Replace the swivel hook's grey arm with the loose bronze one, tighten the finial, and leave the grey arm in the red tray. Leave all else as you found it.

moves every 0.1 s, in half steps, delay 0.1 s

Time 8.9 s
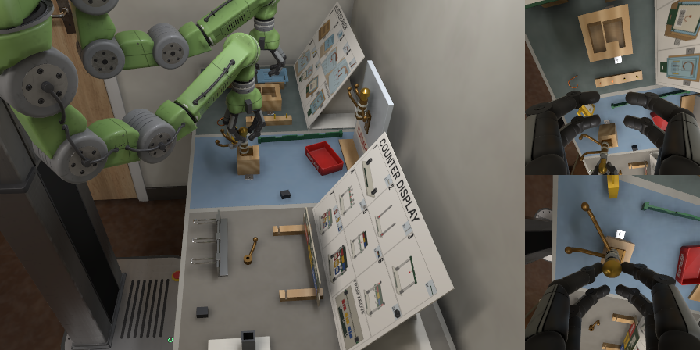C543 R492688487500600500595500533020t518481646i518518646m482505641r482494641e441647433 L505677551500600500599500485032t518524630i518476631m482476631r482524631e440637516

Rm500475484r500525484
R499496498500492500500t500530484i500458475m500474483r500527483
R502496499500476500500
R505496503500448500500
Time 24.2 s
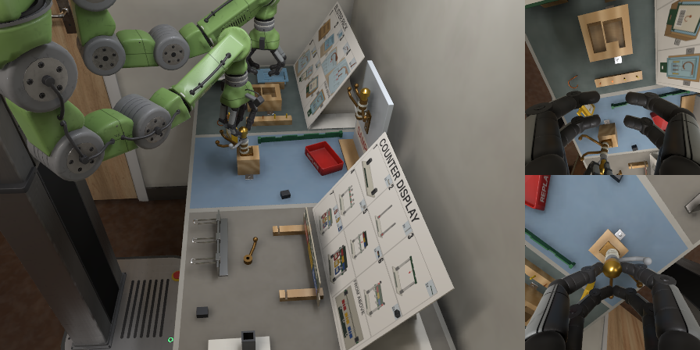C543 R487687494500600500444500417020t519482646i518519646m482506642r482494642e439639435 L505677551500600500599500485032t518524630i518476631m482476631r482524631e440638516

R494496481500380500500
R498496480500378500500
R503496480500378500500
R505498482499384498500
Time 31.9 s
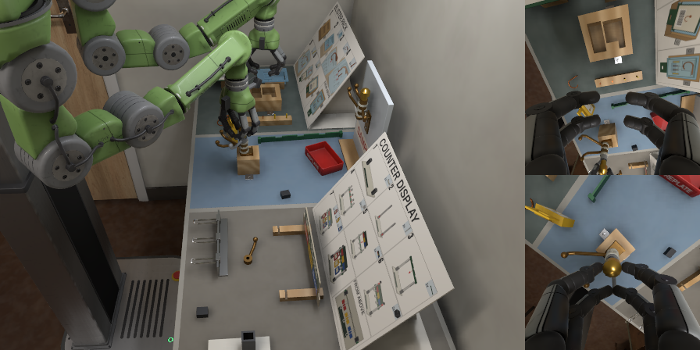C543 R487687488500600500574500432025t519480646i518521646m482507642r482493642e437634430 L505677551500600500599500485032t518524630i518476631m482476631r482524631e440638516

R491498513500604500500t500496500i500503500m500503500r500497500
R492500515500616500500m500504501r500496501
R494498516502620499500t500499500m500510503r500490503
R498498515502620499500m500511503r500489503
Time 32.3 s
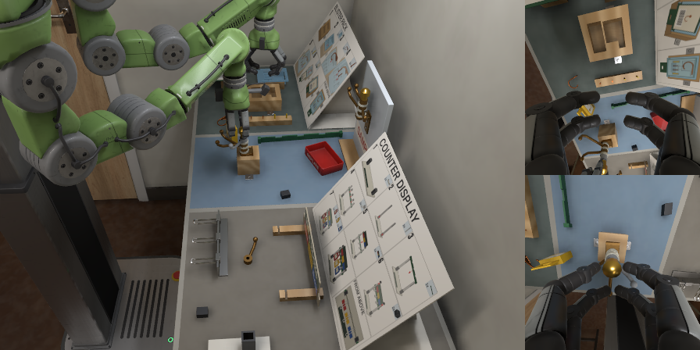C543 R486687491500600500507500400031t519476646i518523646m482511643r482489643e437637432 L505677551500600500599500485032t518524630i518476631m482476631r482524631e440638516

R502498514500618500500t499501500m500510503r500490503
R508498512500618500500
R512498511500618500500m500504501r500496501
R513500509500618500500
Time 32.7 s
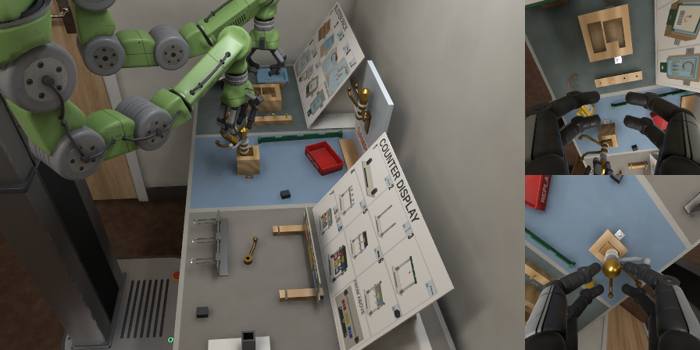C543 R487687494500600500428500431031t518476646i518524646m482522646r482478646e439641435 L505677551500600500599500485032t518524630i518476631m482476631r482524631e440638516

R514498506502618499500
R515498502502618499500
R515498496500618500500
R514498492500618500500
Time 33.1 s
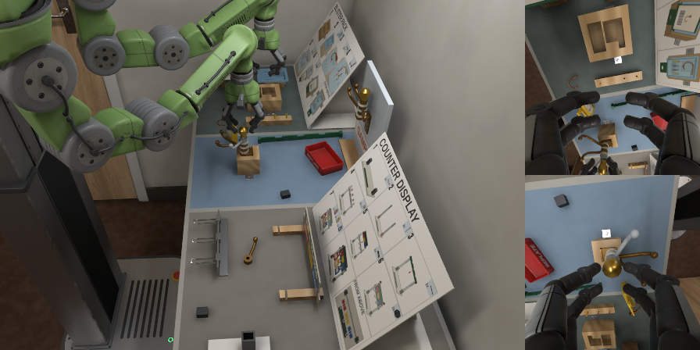C543 R491687496500600500401500511031t518476646i518524646m482523646r482477646e442643438 L505677551500600500599500485032t518524630i518476631m482476631r482524631e440638516

R514498490500618500500
R513498488500618500500
R510498485500618500500
R505500482500618500500
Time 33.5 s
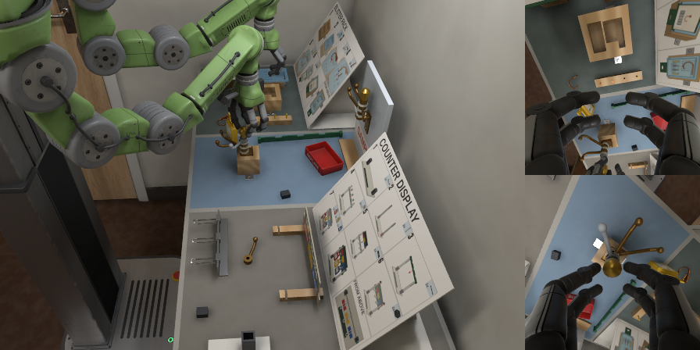C543 R494687494500600500445500583031t518476646i518524646m482523646r482477646e445646438 L505677551500600500599500485032t518524630i518476631m482476631r482524631e440638516

R503498480500618500500
R498498480500618500500
R494498479500618500500
R491500482500618500500
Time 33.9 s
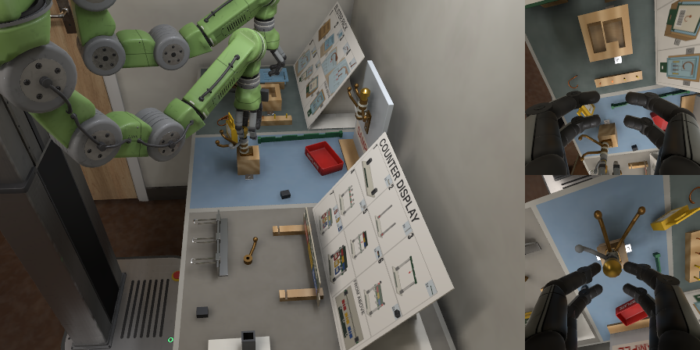C543 R495687490500600500529500596031t518476646i518524646m482523646r482477646e445649437 L505677551500600500599500485032t518524630i518476631m482476631r482524631e440638516

R487500485500614500500
R488498487500596500500
R489498491500572500500
R492498494500540500500
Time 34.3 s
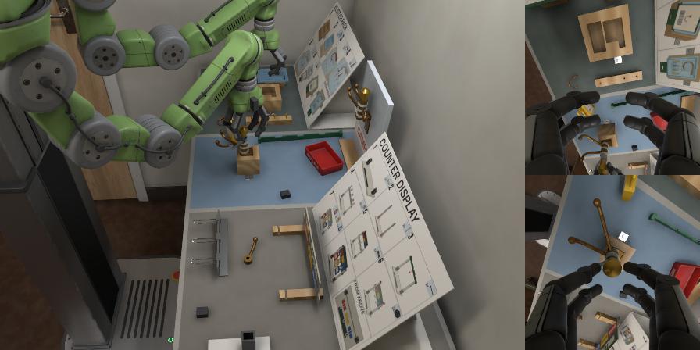C543 R493687487500600500587500549031t518476646i518524646m482523646r482477646e443652435 L505677551500600500599500485032t518524630i518476631m482476631r482524631e440638516

R495500497
hold
hold
R498498499500500500500t500502500i500498500m500498500r500502500
R498498499500502500500t500508500i500492500m500492500r500508500
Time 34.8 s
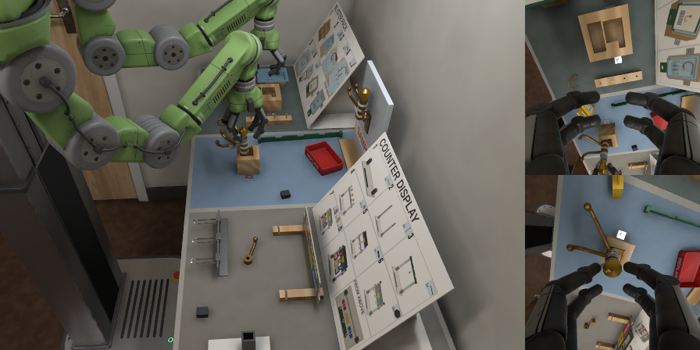C543 R492687487500600500592500539031t518476646i518524646m482523646r482477646e443652434 L505677551500600500599500485032t518524630i518476631m482476631r482524631e440638516

Rt500501500i500498500m500498500r500502500
Rt500506498i500490497m500490497r500510497
Rt500512495i500482493m500483493r500517493
Rt500517493i500476489m500478490r500522490
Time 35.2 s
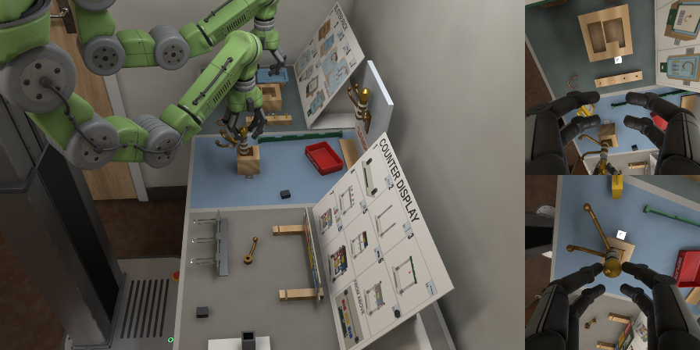C543 R492687487500600500593500538024t518480646i518520646m482518646r482482646e443652435 L505677551500600500599500485032t518524630i518476631m482476631r482524631e440638516

Ri500477490m500485493r500515493
R498498499500498500500t500517494i500476490m500490496r500510496
R500498500500484500500
R502498501502464499500m500490496r500510496
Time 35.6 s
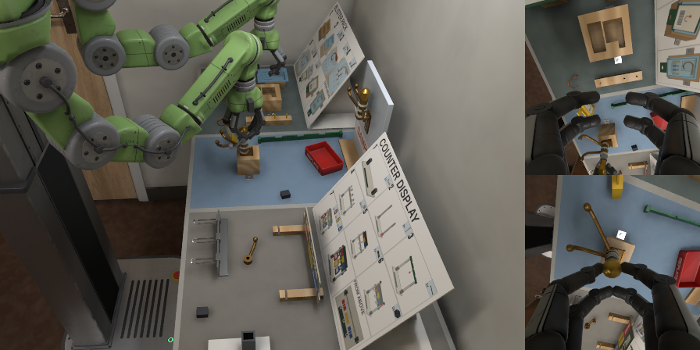C543 R492687487500600500592500538021t518482646i518518646m482506641r482494641e443652435 L505677551500600500599500485032t518524630i518476631m482476631r482524631e440638516

R507498504502430499500i500475490
R509498508500400500500
R508498512500384500500
R504498515500382500500
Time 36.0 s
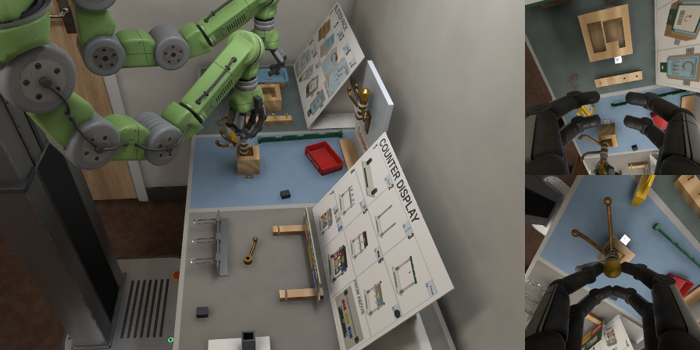C543 R494687488500600500564500577021t518482646i518519646m482506642r482494642e444650435 L505676551500600500599500485032t518524630i518476631m482476631r482524631e440638516

R501498516501382498500
R498498515501382498500
R494498514500382500500
R489498514500382500500
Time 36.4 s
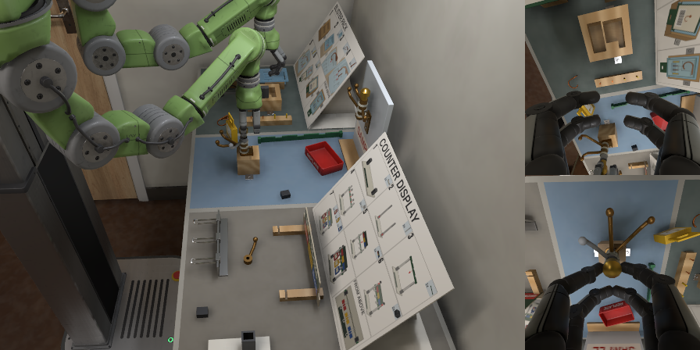C543 R495687493500600500471500596021t518482646i518518646m482506642r482494642e445646438 L505677551500600500599500485032t518524630i518476631m482476631r482524631e440638516

R487498512500382500500
R484498509500382500500
R481498506502384499500
R480498502502382499500
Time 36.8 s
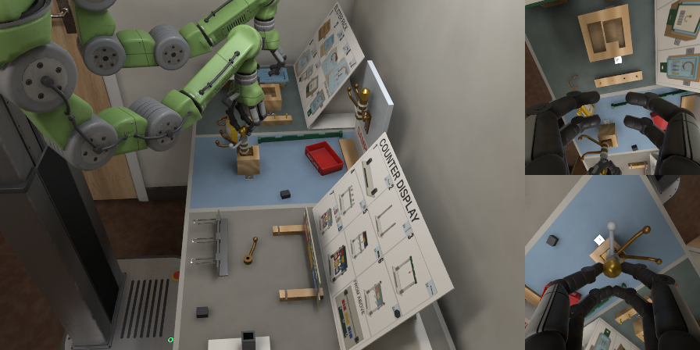C543 R493687495500600500413500549021t518481646i518518646m482506642r482494642e444643439 L505677551500600500599500485032t518524630i518476631m482476631r482524631e440638516

R480498497500382500500
R480498495500382500500
R481498491500382500500
R483498486500382500500
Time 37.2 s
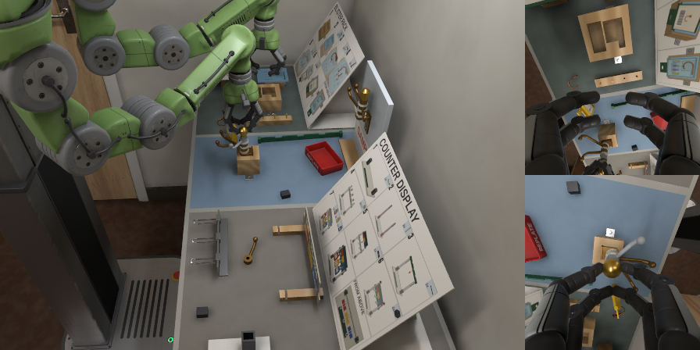C543 R489687495500600500406500465021t518481646i518518646m482506642r482494642e441641437 L505677551500600500599500485032t518524630i518476631m482476631r482524631e440638516

R487498483500382500500
R489498482500382500500
R492498481500382500500
R497498482500386500500
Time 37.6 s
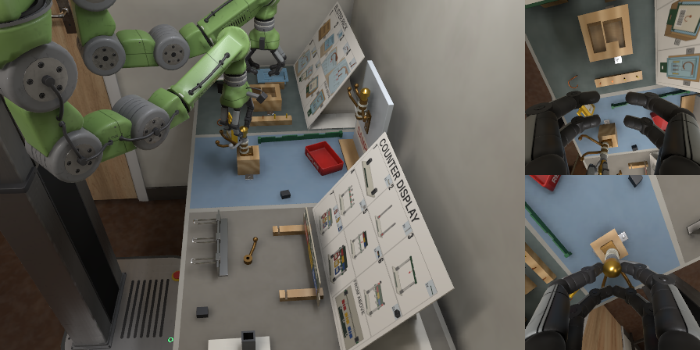C543 R486687493500600500467500406021t518481646i518518646m482506642r482494642e438639434 L505677551500600500599500485032t518524630i518476631m482476631r482524631e440638516

R499498484500406500500
R500498487500432500500
R500498492500464500500
hold
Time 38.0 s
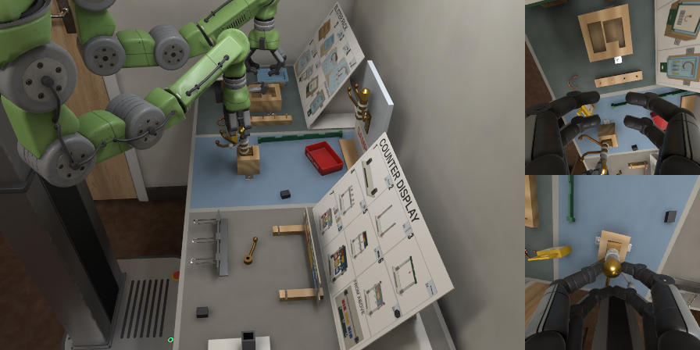C543 R486687490500600500534500406021t518481646i518518646m482506642r482494642e437636431 L505677551500600500599500485032t518524630i518476631m482476631r482524631e440638516

R499494498
R498490499
R498486499
R498488499
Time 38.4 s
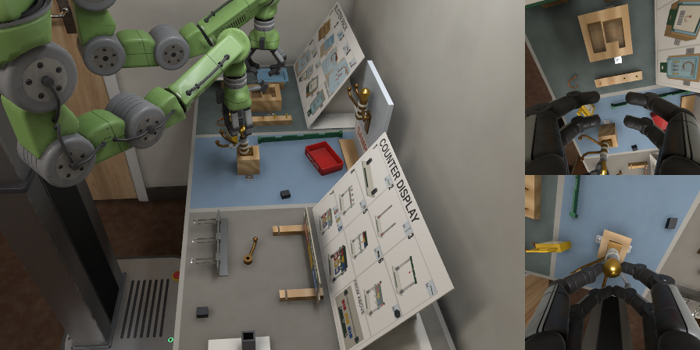C543 R486686489500600500539500408021t518481646i518518646m482506642r482494642e437635431 L505677551500600500599500485032t518524630i518476631m482476631r482524631e440638516

hold
R499496498
hold
hold
R498478494 L503498482500504500500
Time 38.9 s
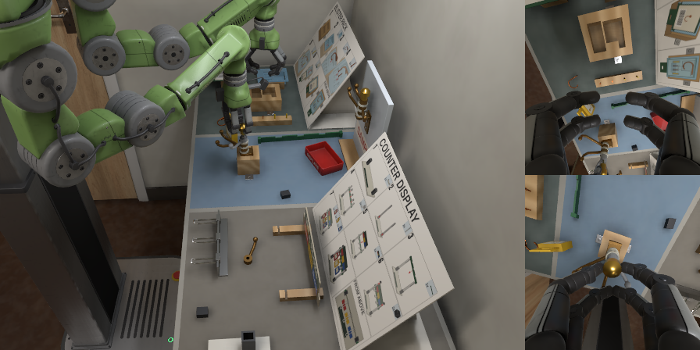C543 R486685490500600500539500408021t518481646i518518646m482506642r482494642e437635431 L505677551500600500599500485032t518524630i518476631m482476631r482524631e440638516

R503460482 L508500462502508499500
R519458451500508500500 L516504435502512499500
R532468418500518500500 L524506412502518499500
R544482393500522500500 L528506396502520499500
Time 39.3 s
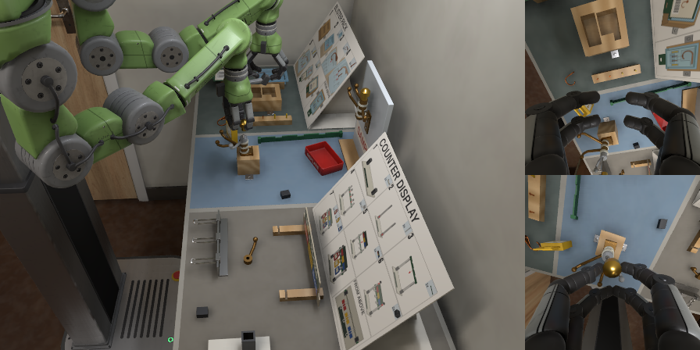C543 R488679485500600500537500407021t518481646i518518646m482506642r482494642e437632429 L507677544500600501598500480032t518524630i518476631m482476631r482524631e440639513

R548494386500522500500 L524508391504522499500
R549500383498524501500e504512455 L513510388503524497500e500504477
R549500383498524499500 L497514388503524497500
R549500383498524501500 L474516391507524496500
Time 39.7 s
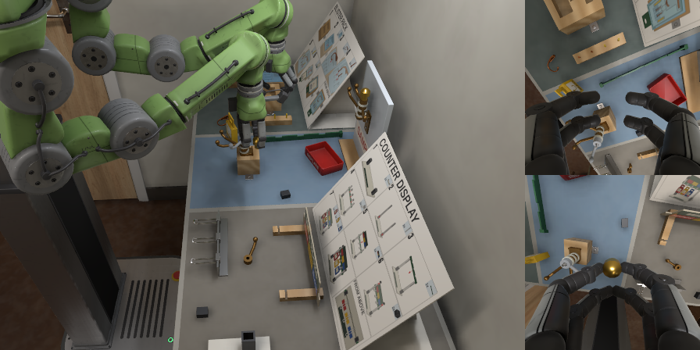C543 R498676462500600501521501402021t518481646i518518646m482506642r482494642e437633418 L512679521501600504593501464032t518524630i518476631m482476631r482524631e439640505

R547498384498524501500 L453516397509524495500
R545498383498524499500 L434518409508522493500
R542500381498524499500 L423520422507520494500
R537500379498524499500 L424518439507516496500
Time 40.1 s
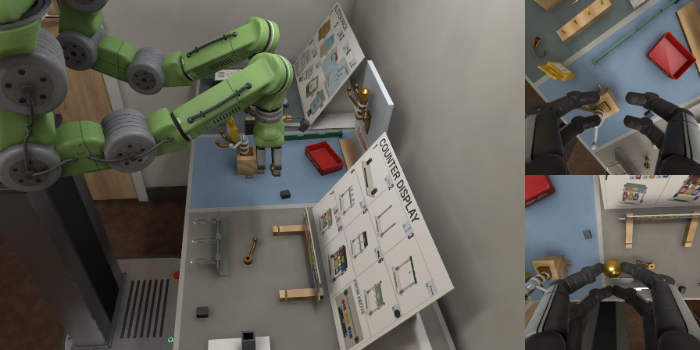C543 R508676437500600501504501400021t518481646i518518646m482506642r482494642e438633411 L504683499506599510586500449032t518524630i518476631m482476631r482524631e427646497

R534500380498524501500 L434514453506514498500
R531500378498524501500 L451512468504510499500
R527500378498524499500 L469508480502506499500
R520498375499524498500 L485504490
